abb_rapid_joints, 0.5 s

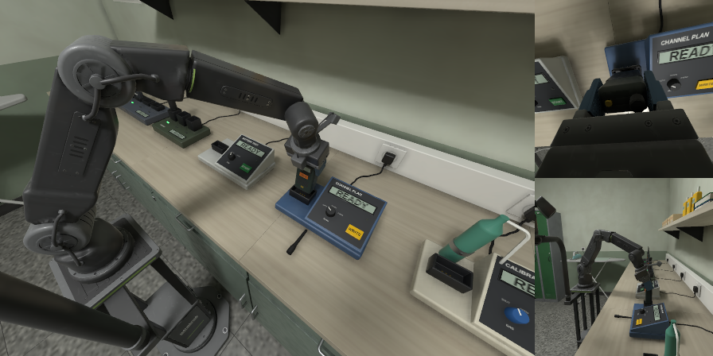R joints 28 32 81 17 44 -38, 495 -273 165, 44 0 -90, 0 -100 0, 58. Camera 84 -449 530, 56 45 -70, 63 -78 0
MoveAbsJ [28.0,32.4,81.2,17.2,44.4,-37.8], vmax, fine, tool0;
g_MoveTo 57.9;

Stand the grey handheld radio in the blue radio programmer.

MoveAbsJ [28.0,34.6,83.7,18.8,39.9,-39.9], vmax, fine, tool0;
g_MoveTo 48.0;
